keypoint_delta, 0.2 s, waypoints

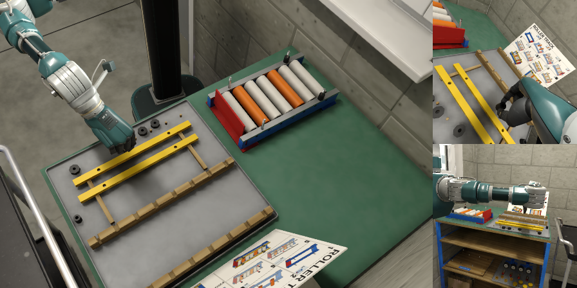R -193 867 507, 0 100 0, 83 0 -55, 5, tips 15 33 124, 16 59 126, 7 45 63, -10 42 56, -22 42 51. Base. Camera 1013, 5 86 51, 100 -5 0

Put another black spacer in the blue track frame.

R552500517505500498497500503t501511497i502489496m500499500r500500500l500500500 B500500500
